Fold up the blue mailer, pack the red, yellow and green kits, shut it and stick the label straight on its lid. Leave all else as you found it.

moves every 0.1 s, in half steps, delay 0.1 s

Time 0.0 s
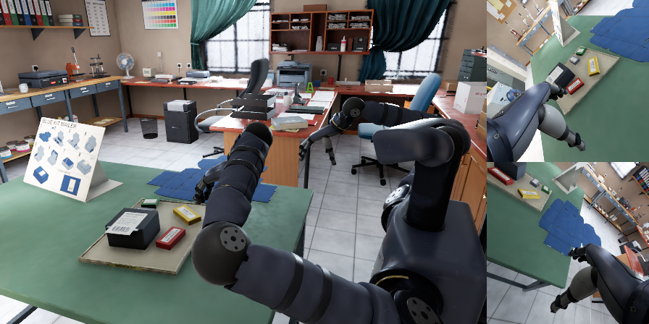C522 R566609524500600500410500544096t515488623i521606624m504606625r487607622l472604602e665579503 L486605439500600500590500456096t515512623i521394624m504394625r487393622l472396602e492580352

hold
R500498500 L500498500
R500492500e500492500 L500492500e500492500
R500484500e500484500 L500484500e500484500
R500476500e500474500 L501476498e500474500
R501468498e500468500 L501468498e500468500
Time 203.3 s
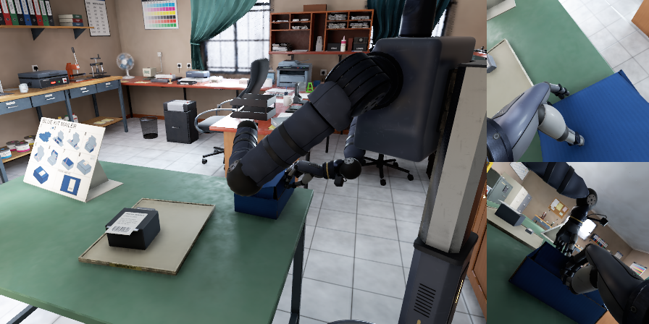C522 R539629512436574520429433522000t515541623i524550625m505549625r490542560l479540555e621577564 L508630525550586506583455466090t515505625i524401625m506401625r490460566l478461560e501585432

L505506498
Lt500499500
hold
Rt500502500m500499500
hold
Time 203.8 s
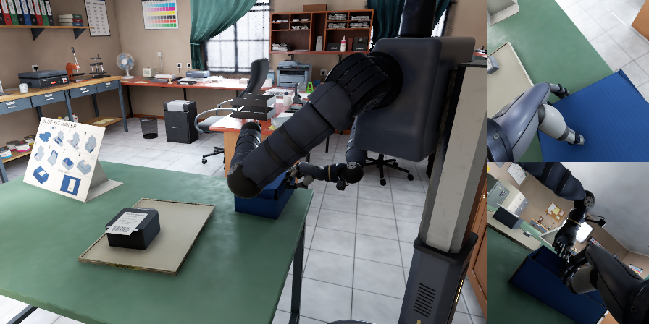C522 R539629512434572520431431522000t515541623i524550625m505550625r490542560l479540555e621578563 L508631525548588508584457466089t515505625i524401625m506401625r490460566l478461560e502585431

hold
Rm500499499 Lt499500500
R501500503
hold
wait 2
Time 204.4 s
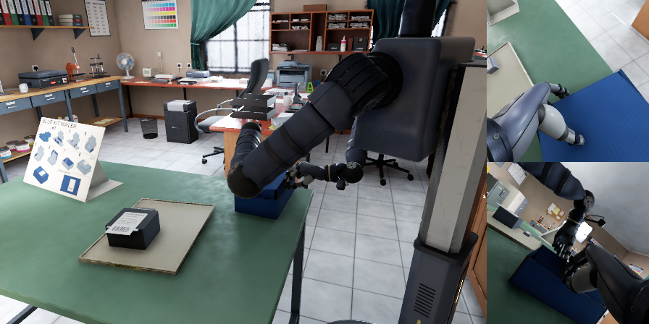C522 R539629512434572520431431522000t515541623i524550625m505550625r490542560l479540555e621578563 L508631525548588508584457466090t515505625i524401625m506401625r490460566l478461560e502585431

R505500498t500502500
R513498495 Lt500500499
R520496494
R526494501500498500500 L503502499501500503500
R530488520499492497500e546480525 L503504499501500507500
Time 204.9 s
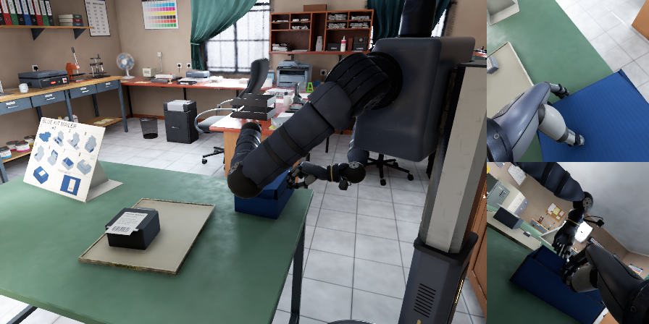C522 R542628511434572520431431522000t515542623i524550625m505550625r490542560l479540555e624578564 L508631525548588508584458466090t515506624i524401625m506401625r490460566l478461560e502585431

R529482542500486496500e562456543 L504506500504500511500
R526476558499480493500e568434553 L506508501506500516500t499500501
R521474565499478488500t500502499e576426550 L504510500509500519500
R516478562498478479500e565418545 L505512498508500521500t500499501
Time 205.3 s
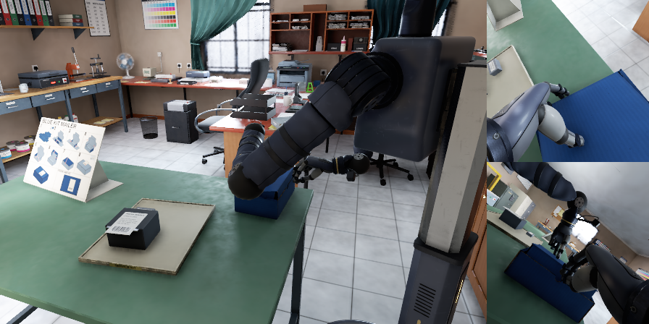C522 R548624520435575513426434514000t515542623i524550625m505550625r490542560l479540555e638566574 L508632525540591511587466464091t514506624i524401625m506401625r490460566l478461560e502586429

R509480557498476475500e547414537 L505512498508500521500
R507480553499476473500t499502500e541416530 L503512499509498519500
R507482552499478473500e537426521 L503510499508498517500
R506482551499478473500e523426517 L503508499503500512500t501498500
